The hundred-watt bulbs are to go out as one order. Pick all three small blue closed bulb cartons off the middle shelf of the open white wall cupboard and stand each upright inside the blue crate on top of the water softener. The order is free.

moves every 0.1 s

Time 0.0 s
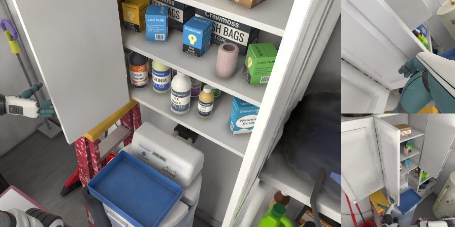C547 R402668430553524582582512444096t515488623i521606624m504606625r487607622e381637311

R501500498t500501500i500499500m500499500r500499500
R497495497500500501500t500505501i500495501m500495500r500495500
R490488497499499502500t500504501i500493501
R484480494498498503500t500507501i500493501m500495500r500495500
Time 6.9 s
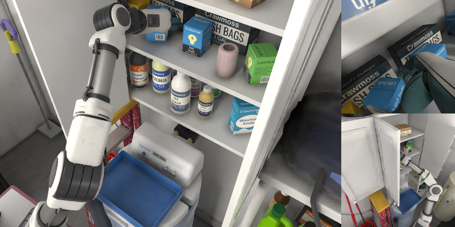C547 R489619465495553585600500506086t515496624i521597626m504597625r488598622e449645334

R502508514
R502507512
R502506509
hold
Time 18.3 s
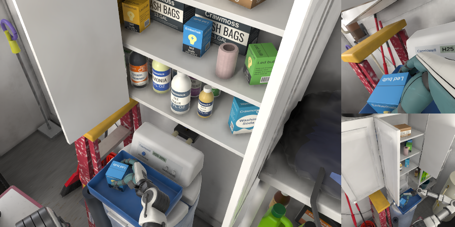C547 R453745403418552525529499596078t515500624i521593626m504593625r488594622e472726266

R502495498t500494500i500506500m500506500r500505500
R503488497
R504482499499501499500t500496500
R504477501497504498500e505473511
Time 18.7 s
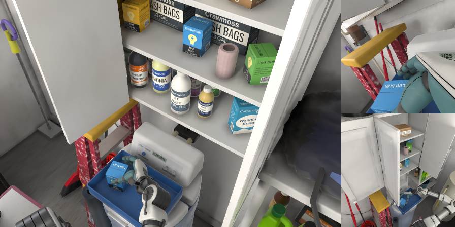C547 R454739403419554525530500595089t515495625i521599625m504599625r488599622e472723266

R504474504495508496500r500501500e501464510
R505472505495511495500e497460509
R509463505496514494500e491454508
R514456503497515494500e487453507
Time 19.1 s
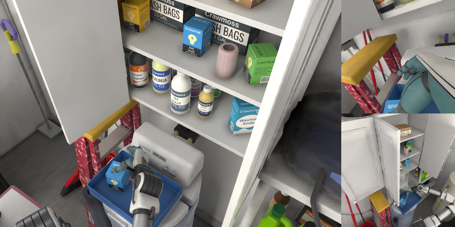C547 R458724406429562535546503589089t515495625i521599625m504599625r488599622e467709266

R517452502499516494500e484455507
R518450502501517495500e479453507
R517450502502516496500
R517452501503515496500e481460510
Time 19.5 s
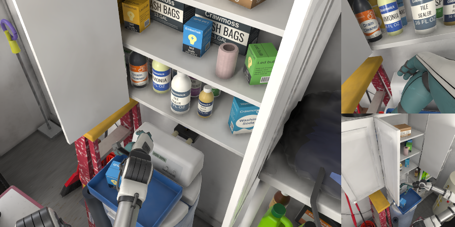C547 R466703408445566550566499575089t515495625i521599625m504599625r488599622e457692266

R518452501503515496500e481462511
R518451500503515497500e476458513
R516450501504515498500e472455516
R516450501504515498500e469455518
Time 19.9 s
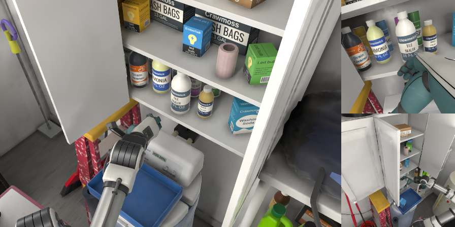C547 R473681410460566564581492558089t515495625i521599625m504599625r488599622e446678267

R516451501504515498500e471457521
R517451501504515498500e479464522
R517452501504515499500
R517452502504515499500
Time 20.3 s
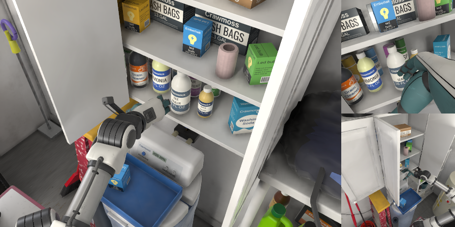C547 R481660412477563574592488538089t515495625i521599625m504599625r488599622e435666273

R516452504504515499500
R518452505505516499500
R520455508505516499500e469460543
R522456512505517500500e470460550
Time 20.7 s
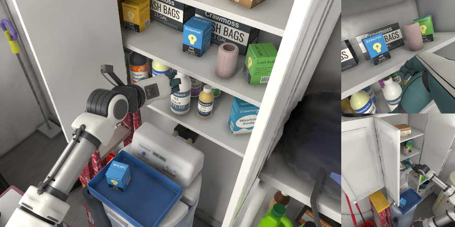C547 R490639416496558581598485515089t515495625i521599625m504599625r488599622e424652284

R524462517505517500500e474462556
R528466521505517500500e476465563
R528473523505515500500e480470565
R527478524505515500500
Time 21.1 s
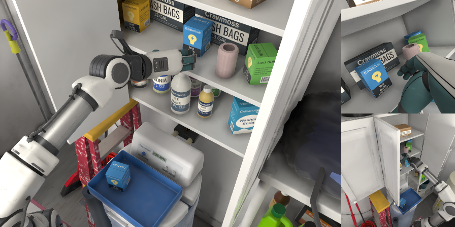C547 R502625426515553584599486491089t515495625i521599626m504599625r488599622e415639305

R525483522505514500500
R522486521505512500500
R519489517504510500500
R515492514503508500500
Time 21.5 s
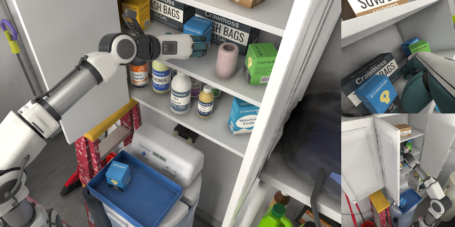C547 R511619435529548583596488474089t515495625i521599626m504599625r488599622e410633326

R509496507502505500500
R503499501
hold
hold
hold
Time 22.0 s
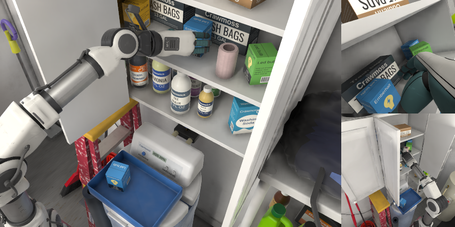C547 R513618437531547583595488471089t515495625i521599625m504599625r488599622e409632332

hold
R500501497
R500501496
hold
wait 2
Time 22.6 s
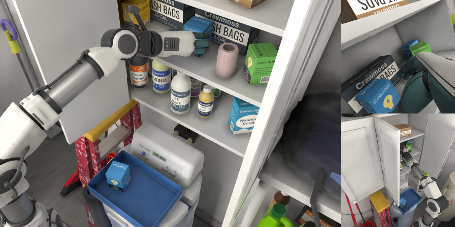C547 R513618436531547583595488471089t515495625i521599626m504599625r488599622e409632331

R502503504502504499500
R504504510504507498500
R507505516504507499500
R510505518503505499500
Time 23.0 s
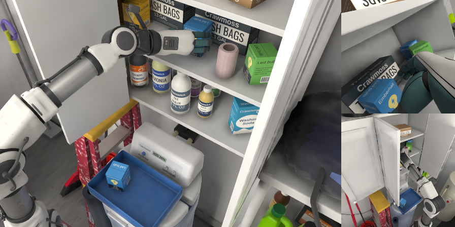C547 R515619441538543582592488464089t515495625i521599626m504599625r488599622e407632338

R511505517
R510504514
R508503511
R506504508
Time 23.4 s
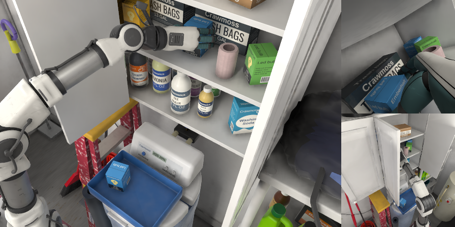C547 R519621448540542581592487462089t515495625i521599626m504599625r488599622e405632351

R504502503
hold
hold
hold
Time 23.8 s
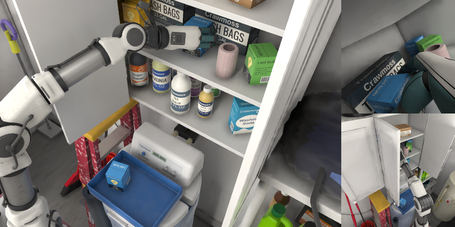C547 R520621450540542581592487462089t515495625i521599626m504599625r488599622e405632354

hold
Rt500505500i500495500m500494500r500496500
hold
Ri500496500m500494501r500496500
Rt500504500i500496500m500495501r500496500
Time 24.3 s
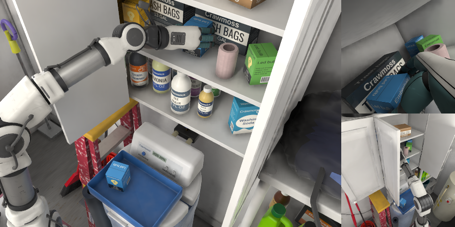C547 R520621450540542581592487462079t515500625i521594626m504593625r488596622e405632354

Rt500504500i500496500m500495500r500496500
Rt500504500i500496500m500495500r500496500
Rt500504500i500496500m500495500r500495500
Rt500504500i500496500m500495500r500495500
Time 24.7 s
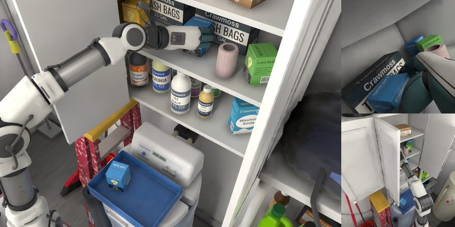C547 R520621450540542581592487462069t515504625i521589626m504587626r488590622e405632354

Rt500504500i500496500m500495500r500495500
Rt500504500i500496500m500495500r500495500
Rt500499500i500501500m500499500r500494500
Rt500504500i500499500r500495500
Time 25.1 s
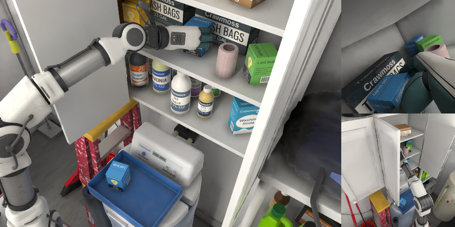C547 R520621450540542581592487462064t515505625i521586626m504583626r488584622e405632354

Rt500509500i500496500m500498499
Rt500513500i500494500m500497499
Rt500511500i500494500
Rt500511500i500493500m500495500r500497500
Rr500498500
hold
Rr500498500
R500500498
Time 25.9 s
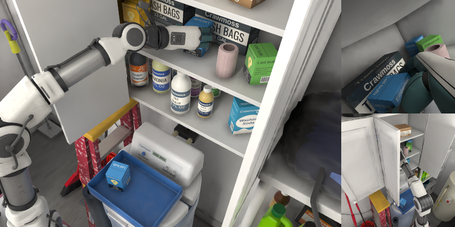C547 R520621450540542581592487462062t515507625i521585626m504583626r488580622e405632354

R498495496
R495491493
R492491488
R489493484
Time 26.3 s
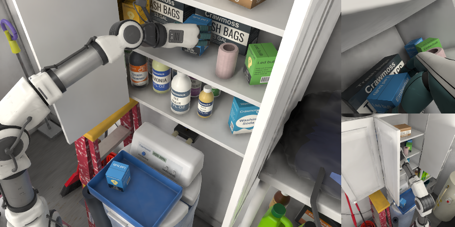C547 R518618448540542581592487462062t515507625i521585626m504583626r488580622e405632350

R483494474500498500500
R476495465500496501500
R472496457501495501500
R469500457500495500500
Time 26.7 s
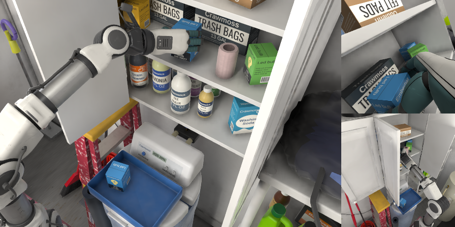C547 R508616435536542583593488466062t515507625i521585626m504583626r488580622e408633326

R467503454500495500500
R468509457500495500500
R474523465500494501500
R480537473499493501500
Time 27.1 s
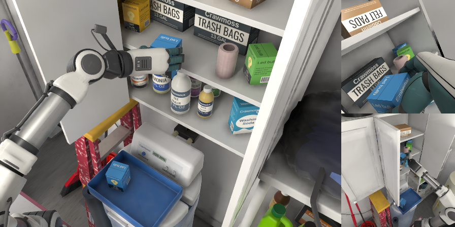C547 R495620418530542586595487473062t515507625i521585626m504583626r488580622e408640300

R488547484499493501500
R494552493500494500500
R498554497500494500500
R498555498500493501500
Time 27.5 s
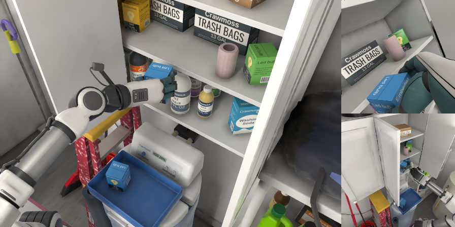C547 R491641414522542588597487481062t515507625i521585626m504583626r488580622e405645289

R499555498500492501500
R501553497500492500500e487492513
R501544496499492500500e487490517
R500536494500492500500e486488521
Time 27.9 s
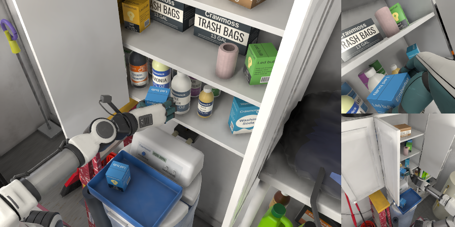C547 R490663414512542590599487493062t515507625i521585626m504583626r488580622e401645288

R501532492500492500500e476482535
R501540492499488501500e479479545
R501548490499485501500e499482539
R502548486500483500500e516487530
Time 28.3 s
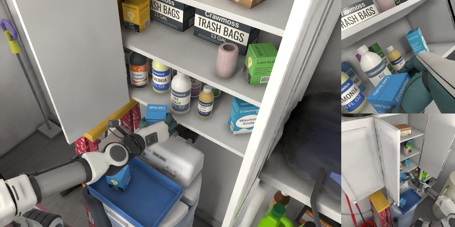C547 R489681412496543590599488510062t515507625i521585626m504583626r488580622e395640300

R501546484501482500500e524489529
R498541482500481500500e526490530
R495536479500481500500e527491532
R490534476500481500500e528493529
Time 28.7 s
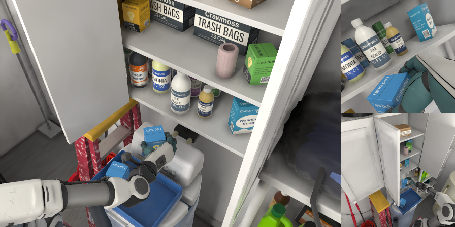C547 R487700405472542586592488536062t515507625i521585626m504583626r488580622e404636310

R487534474500481500500e531500512
R484534476500484500500e531508489
R482534479500487500500e528513476
R482532484500491500500e522513477
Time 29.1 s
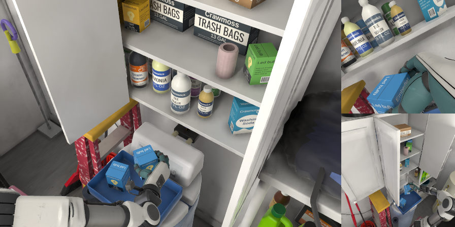C547 R480714395452542577581487557062t515507625i521585626m504583626r488580622e416640305

R484529489
R489527493
R496525496
R500517499
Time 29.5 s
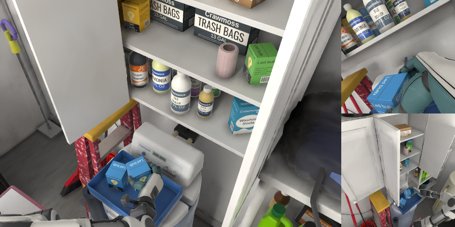C547 R475726392450542576579487560062t515507625i521585626m504583626r488580622e423645295

hold
hold
hold
hold
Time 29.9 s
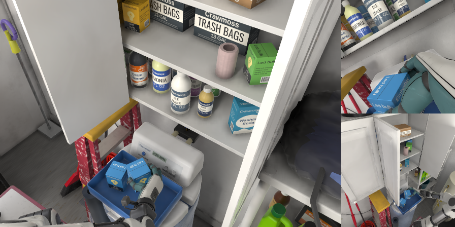C547 R474728392450542575579487560062t515507625i521585626m504583626r488580622e425646294

hold
R501500498
R502499498
hold
hold
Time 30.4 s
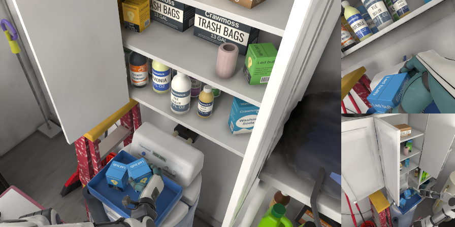C547 R475727392450542575579487560062t515507625i521585626m504583626r488580622e425646294

hold
R500509498
R500518498
R501522498e525515490
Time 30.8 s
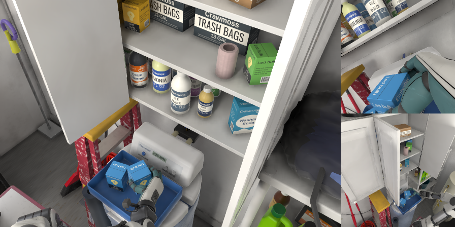C547 R475732392450542576579487560062t515507625i521585626m504583626r488580622e428649291

R501523499e526515491
R500522499
R500520498
R500516498
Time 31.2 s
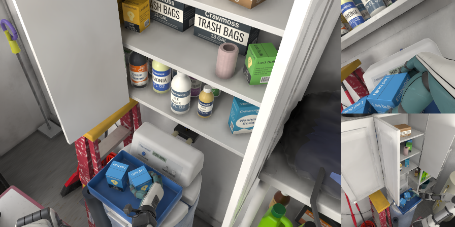C547 R475741392450542576579487560062t515507625i521585626m504583626r488580622e437656285

R500513498
R501510498
R501507498
R501504498
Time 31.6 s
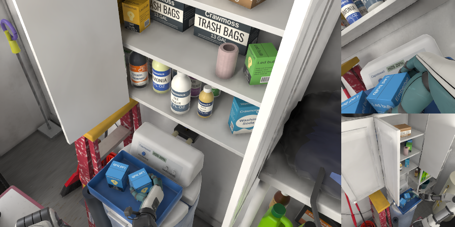C547 R475745392450542576579487560062t516507625i521585626m504583626r488580622e441660282

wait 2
Rt499509500i499495500m500497499
Rt499503500i500498500m500499500r500499500
Rt500499500i500501500m500501500r500501500
Rt500497500i500503500m500503500r500504500
Rt500495500i500505500m500505500r500506500
Rt499491500i500508500m500511500r500514500
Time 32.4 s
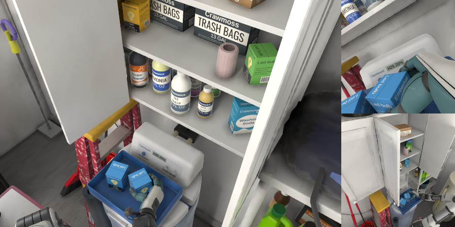C547 R475745392450542575579487560068t517504625i522589626m504586626r488584622e441661282

Rt499495500i500506500m500509500r500511500
Ri499503500
hold
Rt499500500
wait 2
Re506505498
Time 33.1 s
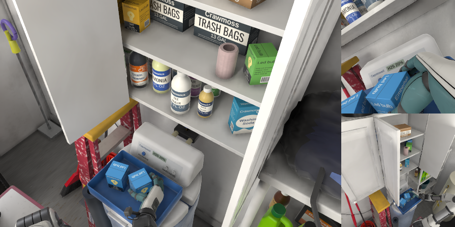C547 R475745392450542575579488560081t515499625i521595626m504595626r488595622e441661282

Re506516485
Re506526474
Re506530472
Re506531473
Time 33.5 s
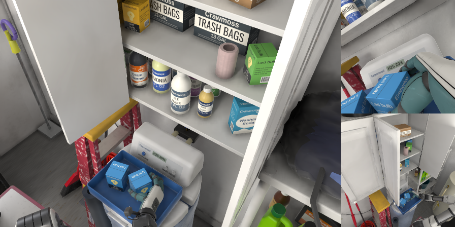C547 R475745392450542575579488560081t515499625i521595626m504595626r488595622e441669272

Re507532476
Re507527481
hold
hold
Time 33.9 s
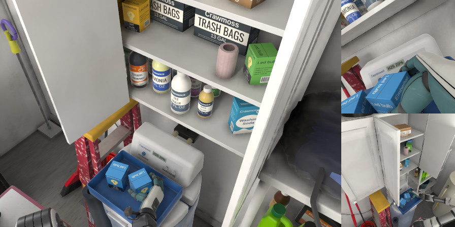C547 R475745392450542575579488560081t515499625i521595626m504595626r488595622e440678265

hold
R502494496
R503486495
R503478496
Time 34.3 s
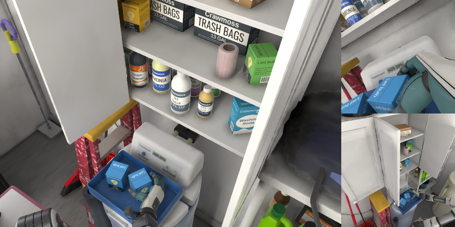C547 R475742391450542575579487560081t515499625i521594626m504595626r488595622e438674266

R504471498
R507463498500502500500
R509458498500505501500
R511455497499511501500
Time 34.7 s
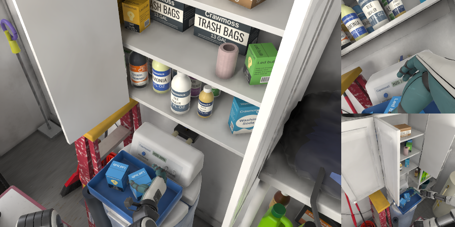C547 R478727391452543577581488557081t515499625i521594626m504595626r488595622e426661273

R513456497498516501500
R515454496499518501500
R518452495499519501500
R520451494499519502500
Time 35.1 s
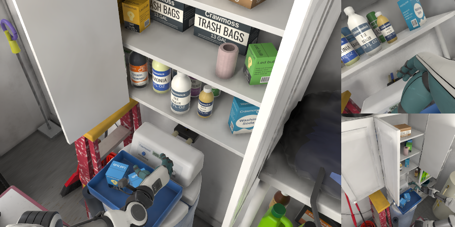C547 R485707391472545585593491535081t515499625i521594626m504595626r488595622e404649283

R522451495499518502500
R524450495500518502500
R524451495500518502500
R525452495500517501500
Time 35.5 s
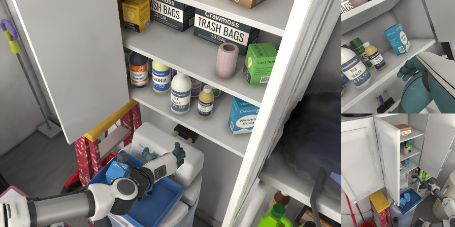C547 R495685390494546588599494509081t515499625i521594626m504595626r488595622e388641299

R525452496500516501500
R526451497501516502500
R525451499501515502500
R525450501501514501500
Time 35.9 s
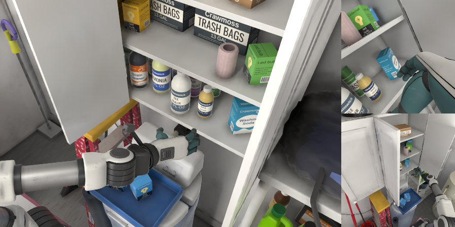C547 R506664389514547587599497486081t515499625i521594626m504595626r488595622e381635317

R524451502501513500500
R524453504502511500500
R524453505502510501500
R523456507502510501500
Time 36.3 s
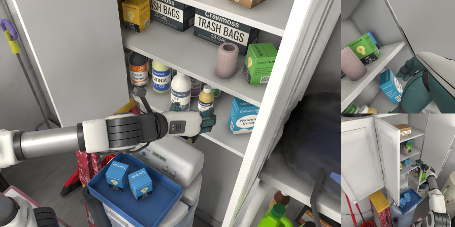C547 R517642392528546584595498469081t515499625i521594626m504595626r488595622e384633331

R521461509502510500500
R519466512502510500500
R518473514502509500500
R516480514502508500500
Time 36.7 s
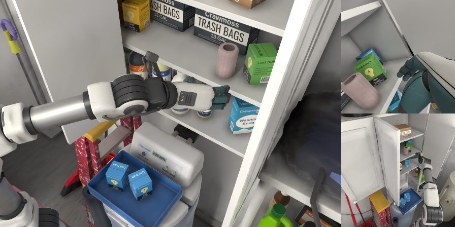C547 R525627398539545580590499456081t515499625i521594626m504595626r488595622e391631340

R513485513501506500500
R508492506501504500500
hold
hold
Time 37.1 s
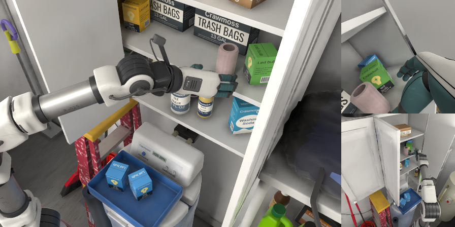C547 R529623402544544578587500450081t515499625i521594626m504595626r488595622e396631342

hold
hold
hold
R500502496
R500503496
